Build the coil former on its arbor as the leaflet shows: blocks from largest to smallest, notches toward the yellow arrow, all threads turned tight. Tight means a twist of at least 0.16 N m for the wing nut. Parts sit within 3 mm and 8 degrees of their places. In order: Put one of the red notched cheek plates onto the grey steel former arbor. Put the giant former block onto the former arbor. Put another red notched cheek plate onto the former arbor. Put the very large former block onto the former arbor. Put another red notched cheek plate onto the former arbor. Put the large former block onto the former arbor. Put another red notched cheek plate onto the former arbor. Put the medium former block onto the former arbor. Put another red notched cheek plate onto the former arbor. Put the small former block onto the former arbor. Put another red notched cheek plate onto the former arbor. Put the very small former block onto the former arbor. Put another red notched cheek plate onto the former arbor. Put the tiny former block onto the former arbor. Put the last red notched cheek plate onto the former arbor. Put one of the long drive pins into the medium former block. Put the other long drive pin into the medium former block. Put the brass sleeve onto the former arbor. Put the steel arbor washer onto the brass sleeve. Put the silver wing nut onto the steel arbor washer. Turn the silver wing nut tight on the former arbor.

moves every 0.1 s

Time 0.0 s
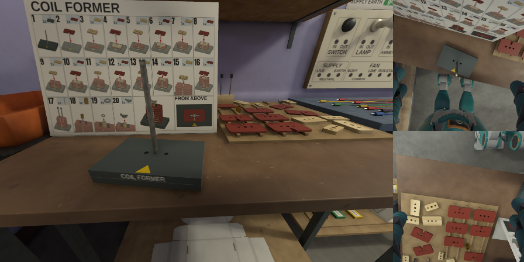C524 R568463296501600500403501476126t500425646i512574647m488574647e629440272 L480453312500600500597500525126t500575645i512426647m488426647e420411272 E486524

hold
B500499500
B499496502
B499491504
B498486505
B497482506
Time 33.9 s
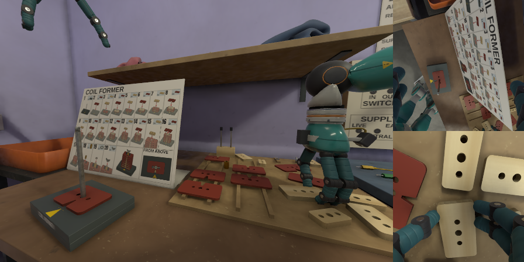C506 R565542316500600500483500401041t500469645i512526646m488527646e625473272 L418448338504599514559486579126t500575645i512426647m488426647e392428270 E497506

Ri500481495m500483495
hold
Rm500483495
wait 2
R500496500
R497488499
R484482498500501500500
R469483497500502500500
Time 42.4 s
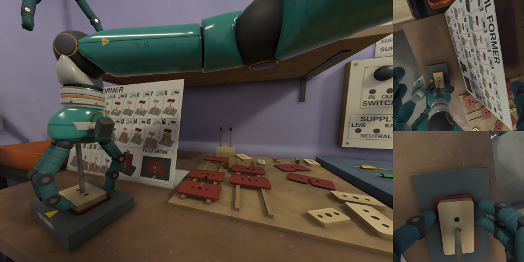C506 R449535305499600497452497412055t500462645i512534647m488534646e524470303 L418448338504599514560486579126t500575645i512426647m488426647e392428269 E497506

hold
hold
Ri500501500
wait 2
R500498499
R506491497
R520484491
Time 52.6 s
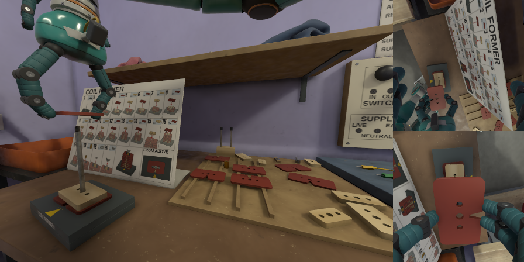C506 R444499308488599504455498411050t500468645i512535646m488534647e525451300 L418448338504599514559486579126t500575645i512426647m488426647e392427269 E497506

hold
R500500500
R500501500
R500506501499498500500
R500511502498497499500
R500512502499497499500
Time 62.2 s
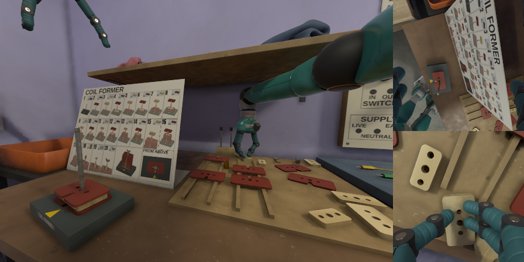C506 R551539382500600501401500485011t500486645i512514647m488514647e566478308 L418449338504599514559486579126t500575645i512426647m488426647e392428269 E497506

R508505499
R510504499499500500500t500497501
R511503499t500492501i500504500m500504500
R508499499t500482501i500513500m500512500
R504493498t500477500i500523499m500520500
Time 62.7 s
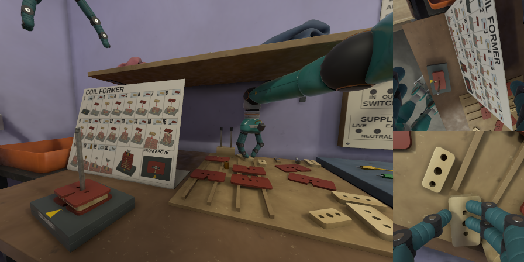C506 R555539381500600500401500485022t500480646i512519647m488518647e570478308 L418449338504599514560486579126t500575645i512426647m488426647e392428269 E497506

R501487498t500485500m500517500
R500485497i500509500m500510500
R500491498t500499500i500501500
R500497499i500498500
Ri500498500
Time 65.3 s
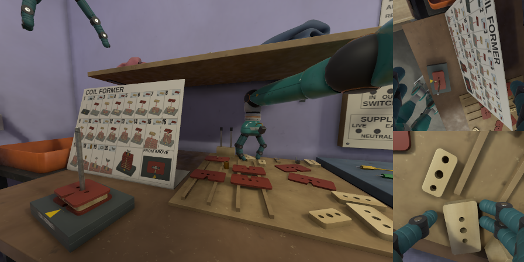C506 R555541381500600501401500485052t500465645i512534646m488534647e571480307 L418449338504599514559486579126t500575645i512426647m488426647e392428269 E497506

hold
Rt500505500i500495500m500495500
hold
Ri500495500m500495500
Rt500505500i500495500m500495500
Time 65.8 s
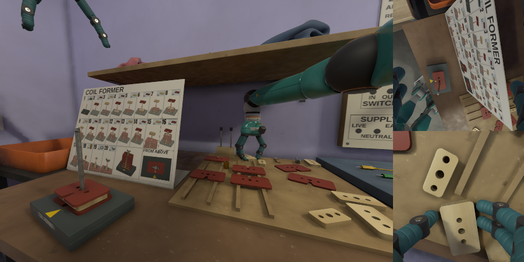C506 R556541381501600501401501485047t500466645i512530646m488530647e571480308 L418449338504599514559486579126t500575645i512426647m488426647e392428269 E497506

Rt500505500i500495500m500495500
Rt500505500i500495500m500495500
Rt500505500i500495500m500495500
Rt500501500i500495500m500500499
Ri500495500
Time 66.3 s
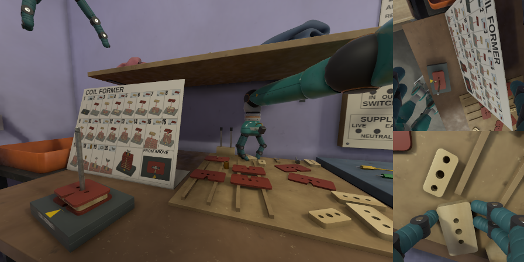C506 R556541381501600501401501485041t500466646i512523647m488526647e571480308 L418449338504599514559486579126t500575645i512426647m488426647e392428269 E497506

Ri500501500m500499500
Rt500510498i500495499m500492499
Rt500519495i500489496m500486496
Rt500526492i500483494m500482494
R499504500
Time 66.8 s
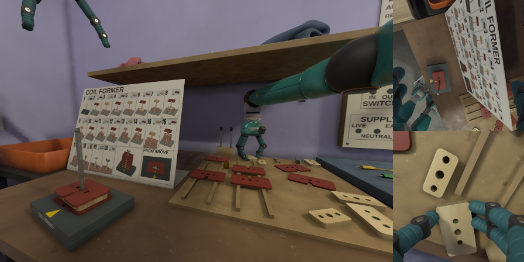C506 R556541381501600501401501485037t500468645i512521646m488523646e571480307 L418449338504599514559486579126t500575645i512426647m488426647e392428269 E497506

Rt500524493
hold
hold
R498496499
R497488498
R491481489500499501500
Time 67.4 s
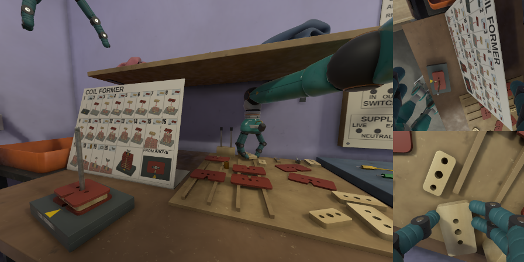C506 R555538380500600500401500485037t500468645i512521646m488523646e572478307 L418449338504599514559486579126t500575645i512426647m488426647e392428269 E497506

R483481477
R477487466500498500500
R472493459500497500500
R469496456499497500500
R469496456499498500500
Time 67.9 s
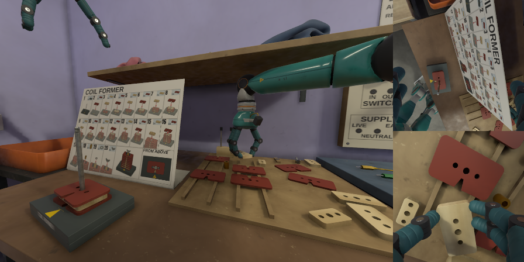C506 R540533360500600501402500480037t500468645i512521646m488523646e588476303 L418449338504599514560486579126t500575645i512426647m488426647e392428269 E497506

R469496457499498500500
R468496457499497500500
R468497456499497500500
R469497456499497500500
R468495457499497500500
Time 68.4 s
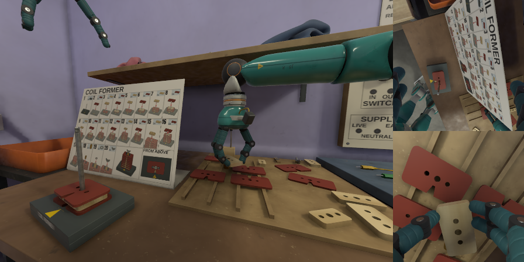C506 R523531336500600501403500475037t500468645i512521646m488523646e590475302 L418449338504599514559486579126t500575645i512426647m488426647e392428269 E497506

R467494459
R464491461499497501500
R462487465499496501500e474493509
R459483471500491500500e468489510
R457480476500485500500
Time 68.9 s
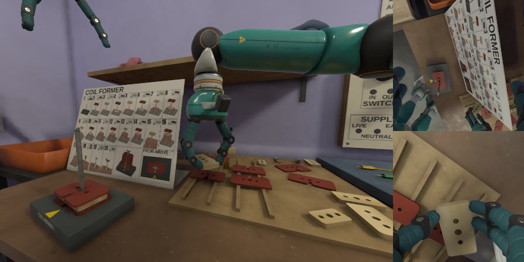C506 R502525317500600501406500465037t500468645i512521646m488523646e578473306 L418449338504599514560486579126t500575645i512426647m488426647e392428269 E497506

R456476482499480500500
R456472488499477501500
R456470494500476501500
R457469498500477501500
R457468500500478501500
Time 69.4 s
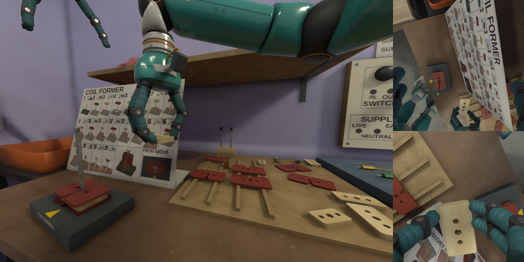C506 R478509313499600500429499429037t500468645i512521646m488523646e555465308 L418449338504599514559486579126t500575645i512426647m488426647e392428269 E497506

R457468499500478500500e455475492
R457473496500478500500e455472489
R457479493501480501500e457478486
R461488489501488501500
R466495486500495501500
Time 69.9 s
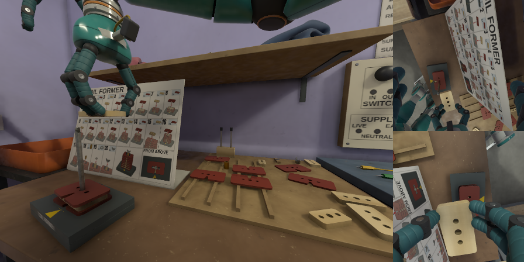C506 R456498310500600499455500411037t500468645i512521646m488523646e531454302 L418449338504599514559486579126t500575645i512426647m488426647e392428269 E497506

R474499486
R481501489
R490502494
hold
hold
hold
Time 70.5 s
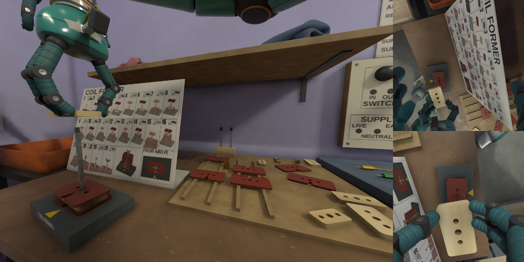C506 R449498306499600500455499411037t500468645i512521646m488523646e523454299 L418449338504599514560486579126t500575645i512426647m488426647e392428269 E497506

R500502499500504500500
R500506498500507500500
R500509497499507501500
R501510497499507501500
R501510499
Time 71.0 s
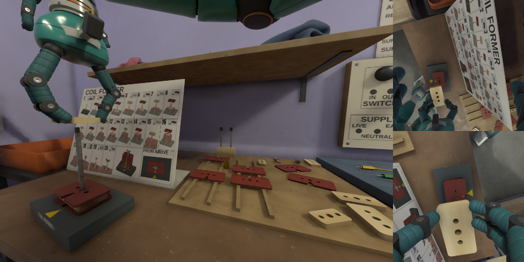C506 R449502305498600499446498416037t500468645i512521646m488523646e524455300 L418449338504599514559486579126t500575645i512426647m488426647e392428269 E497506

R500509500
R500508500
R500508500
R500508500
R500507500
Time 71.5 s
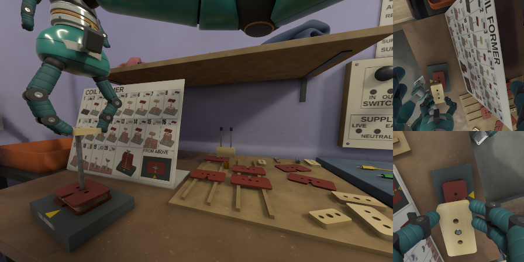C506 R449506305498600499446498416037t500468645i512521646m488523646e524458301 L418449338504599514559486579126t500575645i512426647m488426647e392428269 E497506

R500504500
hold
hold
R500506500500501501500
R500513500
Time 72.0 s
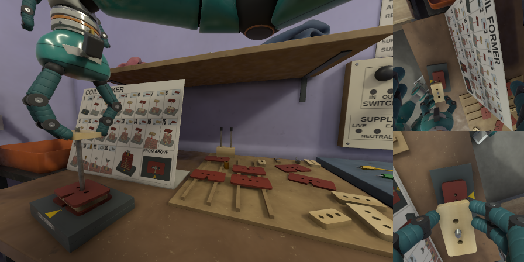C506 R449508304498600499445498416037t500468645i512521646m488523646e525459301 L418449338504599514559486579126t500575645i512426647m488426647e392428269 E497506

R500519500501500501500
R500523500501500502500
R500525500501500502500
R500525500501500502500t500522494i500483494m500483494
R500525500
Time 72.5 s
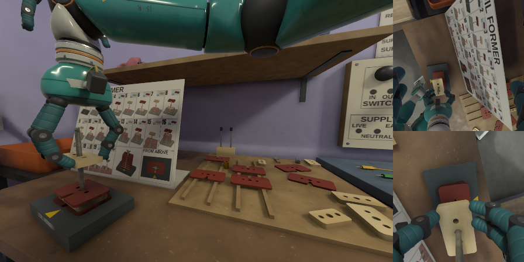C506 R449520304495600501445498416037t500468645i512521646m488523646e527466303 L418449338504599514560486579126t500575645i512426647m488426647e392428269 E497506

R500525500500500501500
R499523500
R500520500
R500514500
R500509500t500517496i500487496m500487496
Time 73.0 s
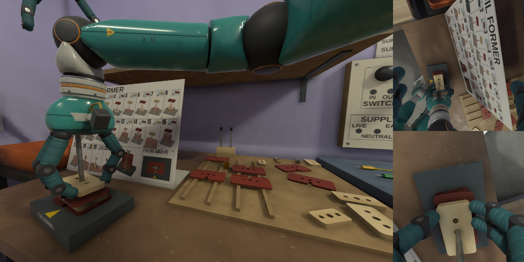C506 R449532304494600501445497416037t500468645i512521646m488523646e528472303 L418449338504599514559486579126t500575645i512426647m488426647e392428269 E497506

R500505500t500506499i500496499m500496499
Rt500499500i500501500m500501500
Rt500498500i500502500m500502500
Rt500497500i500503500m500503500
R500500500t500496500i500504500m500504500
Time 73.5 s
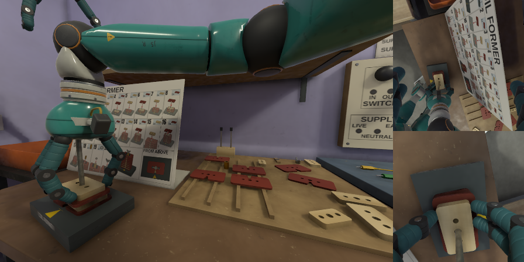C506 R449533304494600501445497416042t500465645i512523646m488526646e528473303 L418449338504599514559486579126t500575645i512426647m488426647e392428269 E497506

Rt500495500i500511500m500508500
Rt500498500m500507500
Rt500501500
Rt500503500m500503500
hold
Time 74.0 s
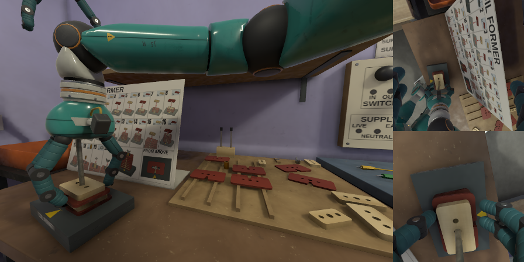C506 R449533304494600501445497416053t500464645i512534646m488534646e528473303 L418449338504599514559486579126t500575645i512426647m488426647e392428269 E497506

Ri500501500
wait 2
R503493499
R509485496
R524481490
R538483487t500495500i500505500m500505500
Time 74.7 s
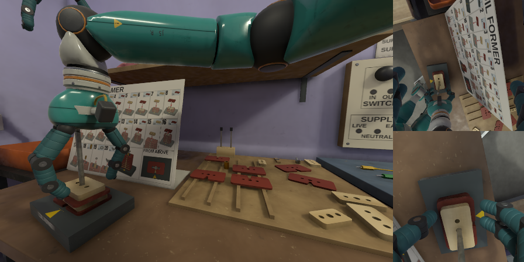C506 R454528302494600501445497416053t500464645i512534646m488534646e533470305 L418449338504599514559486579126t500575645i512426647m488426647e392428269 E497506

R547491498501498500500t500494500i500506500m500506500
R549501512501495501500
R548509523500493502500
R546513530500492501500
R543513534501492501500
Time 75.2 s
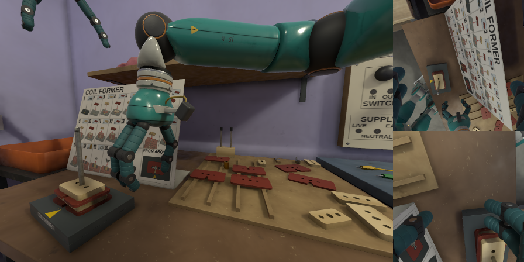C506 R479529309491600501454497411064t500459645i512540646m488540646e559471309 L418449338504599514560486579126t500575645i512426647m488426647e392428269 E497506

R541510536501493502500
R539506539501493502500
R536504542501493501500
R534504542501493501500
R531505538501494501500
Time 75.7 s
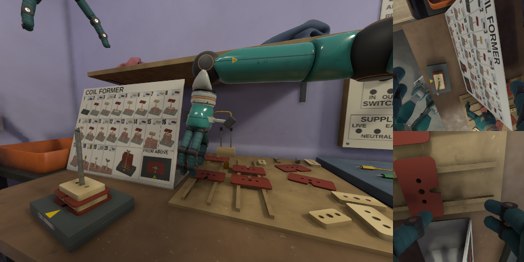C506 R500532330488599501466497406064t500459645i512540646m488540646e578474306 L418449338504599514559486579126t500575645i512426647m488426647e392428269 E497506

R524505528501497501500
R516506517
R508503509501500500500
R502501503
hold
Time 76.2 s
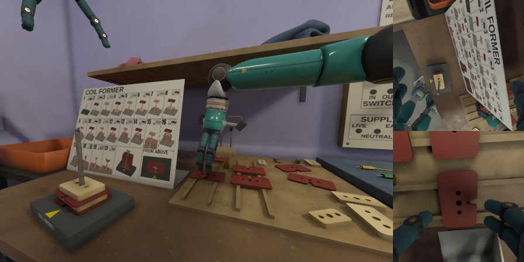C506 R508534339487599502469498405065t500459645i512540646m488540646e582476305 L418449338504599514559486579126t500575645i512426647m488426647e392428269 E497506

hold
hold
R500506499
R500512499
R500516499
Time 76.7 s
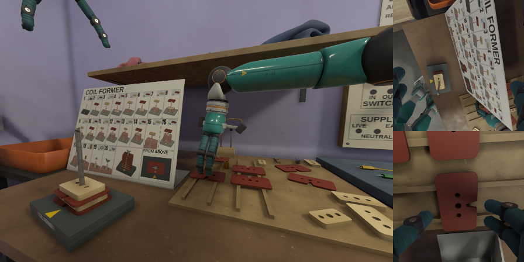C506 R508537339488599502469498405065t500459645i512540646m488540646e582477305 L418449338504599514559486579126t500575645i512426647m488426647e392428269 E497506

R500516499
R500514499
R500510500
R500505500
R500503500
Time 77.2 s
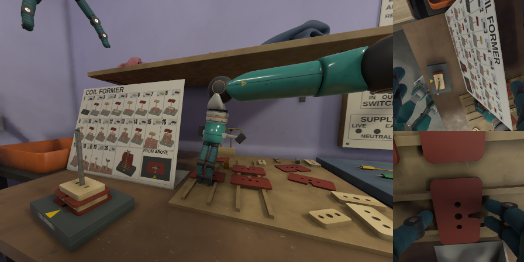C506 R508542339488599502469498405064t500459645i512540646m488540646e582480305 L418449338504599514560486579126t500575645i512426647m488426647e392428269 E497506

Rt500499501
Rt500504501i500496500m500496500
Rt500505500i500495500m500495500
Rt500505500i500495500
Rt500505500i500495500m500495500
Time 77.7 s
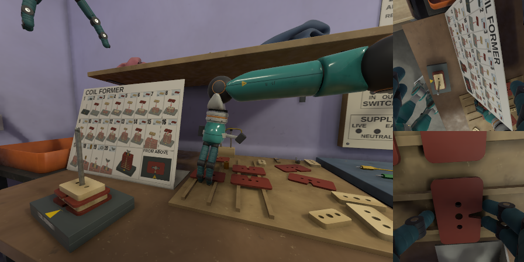C506 R508542339488599503469499405058t500461645i512536646m488536646e582480305 L418449338504599514559486579126t500575645i512426647m488426647e392428269 E497506

Ri500495500m500495500
Rt500505500i500495500
Ri500495500m500495500
Rt500500501i500495500m500501500
Rt500504500i500498500m500498500
Rt500514498i500492499m500491499
Rt500523495i500486497m500484497
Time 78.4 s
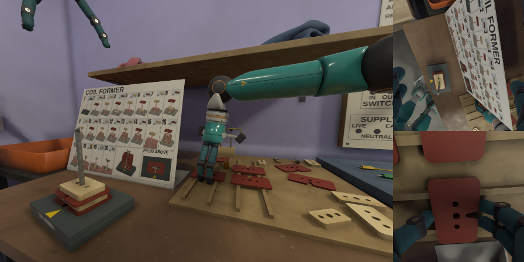C506 R508542339488599503469499405053t500462645i512532647m488532646e582480305 L418449338504599514559486579126t500575645i512426647m488426647e392428269 E497506

Rt500525494i500483496m500483496
Rt500525493i500481495m500481495
hold
Rt500524494
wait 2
R500496499
R500487498
R498478492
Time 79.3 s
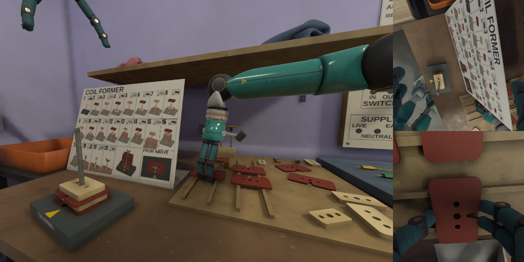C506 R508540338488599502469498405050t500464645i512531646m488531646e582478305 L418449338504599514559486579126t500575645i512426647m488426647e392428269 E497506

R495477481500501500500e505484499
R491484466500502500500
R488494455499502499500
R485497451499503499500
R480494453500503500500
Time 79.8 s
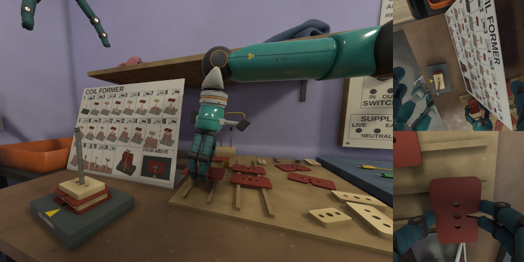C506 R502532320488599502465498406050t500464645i512531646m488531646e583473305 L418448338504599514560486579126t500575645i512426647m488426647e392427269 E497506

R472485462500503500500
R466477474499503500500
R461470488499503500500
R460467500499502500500
R460466505499502500500
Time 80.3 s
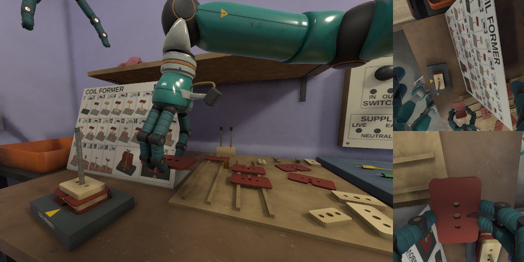C506 R486521308488599503461498408050t500464645i512531646m488531646e565467308 L418448338504599514559486579126t500575645i512426647m488426647e392427269 E497506

R460466507499502500500
R460466508500502500500
R460468507500503501500
R459473503
R459479499500502500500
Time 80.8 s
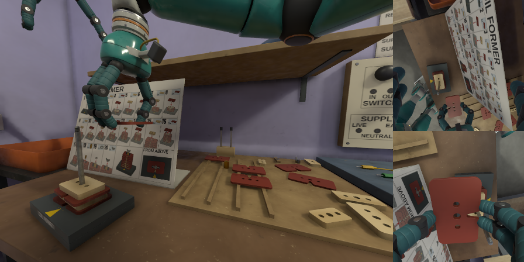C506 R462502312488599503456497410050t500464645i512531646m488531646e543457306 L418448338504599514559486579126t500575645i512426647m488426647e392427269 E497506

R461487495
R465495491
R473500491
R482501493
R491501496
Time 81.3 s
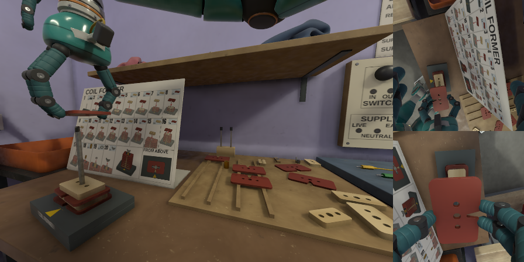C506 R445499308489599503455498411050t500464645i512531646m488531646e525454301 L418448338504599514559486579126t500575645i512426647m488426647e392427269 E497506

R497501499
hold
hold
R500505499500499502500
R499510499500499503500
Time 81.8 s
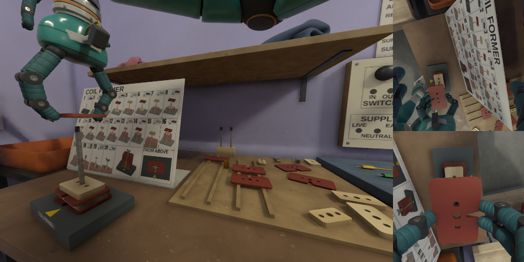C506 R444501308486599503456497410050t500464645i512531646m488531646e525455301 L418448338504599514559486579126t500575645i512426647m488426647e392427269 E497506

R500512499500499502500
R500511500
R500510500
R500509500
R500509500
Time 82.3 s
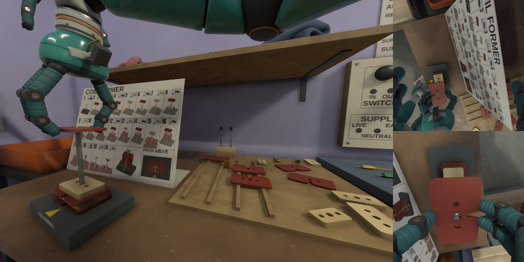C506 R444507308485599503457496410050t500464645i512531646m488531646e527459302 L418448338504599514559486579126t500575645i512426647m488426647e392427269 E497506

R500508500
hold
R500501500
hold
hold
R500507500500500502500
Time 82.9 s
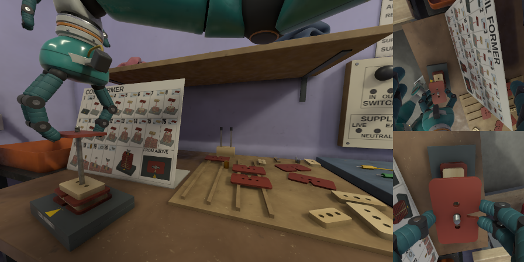C506 R444508308485599503457496410050t500464645i512531646m488531646e527460302 L418448338504599514559486579126t500575645i512426647m488426647e392427269 E497506

R501515500501500503500
R501521500502500504500
R501525500503501505500
R501527500502501505500
R501527500502500504500
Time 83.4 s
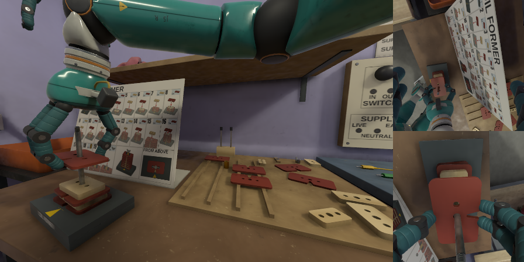C506 R444521308477597507457496410050t500464645i512531646m488531646e532467305 L418448338504599514560486579126t500575645i512426647m488426647e392427269 E497506

R500526500
R500523500
R500517500
R500510500t500518496i500486497m500486497
R500504500t500506499i500495499m500495499
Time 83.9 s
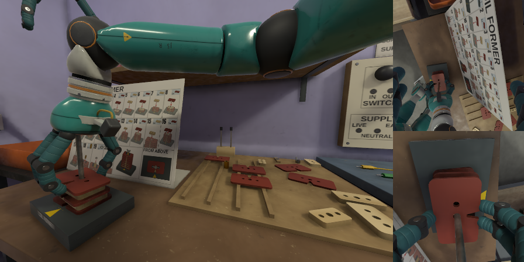C506 R444530308476597507457496410050t500464645i512532646m488531646e533473306 L418448338504599514559486579126t500575645i512426647m488426647e392427269 E497506

Rt500499500i500501500m500501500
Rt500498500i500502500m500502500
Rt500497500i500503500m500503500
Rt500497500i500504500m500504500
Rt500494500i500508500m500508500
Rt500497500
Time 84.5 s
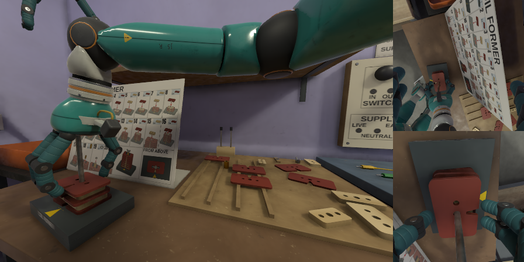C506 R444530308476597507457496410061t500459645i512537646m488537647e533473306 L418448338504599514559486579126t500575645i512426647m488426647e392427269 E497506

hold
hold
hold
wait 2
Re499514499
Re500522499
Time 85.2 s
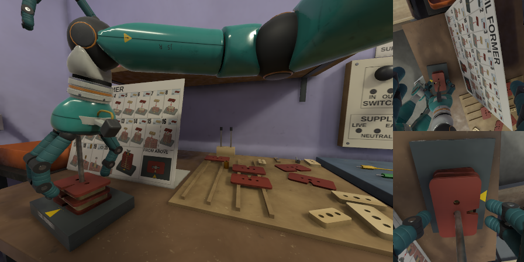C506 R444530308476597507457496410067t500457645i512541646m488541647e533475305 L418448338504599514560486579126t500575645i512426647m488426647e392427269 E497506

R500501501e499524498
Re499517498
R500500500
hold
hold
hold
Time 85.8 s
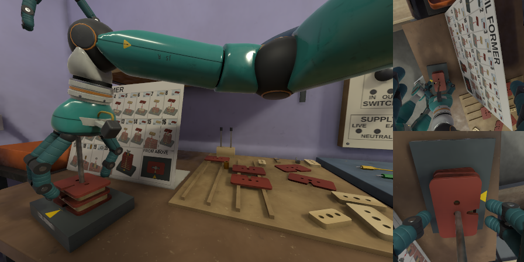C506 R444531308476597507457496410067t500457645i512542646m488541647e533482305 L418449338504599514560486579126t500575645i512426647m488426647e392428269 E497506

R503493499
R509486496
R523482490
R536482484500499500500t500504500i500496500m500496500
R546487486501493499500t500505500i500495500m500495500
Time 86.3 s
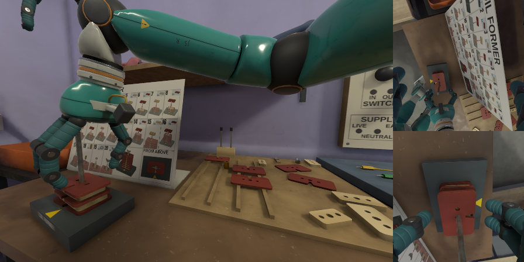C506 R453524304476597508458496410066t500458645i512541646m488541647e541480307 L418449338504599514559486579126t500575645i512426647m488426647e392428269 E497506

R552493491503486497500t500505500i500495500m500495500
R554499496504481495500t500505500i500495500m500495500
R555503499504478494500t500505500i500495500m500495500
R555504501503476495500t500501500i500499500m500499500
R555504501503476495500t500506499i500495499m500495499
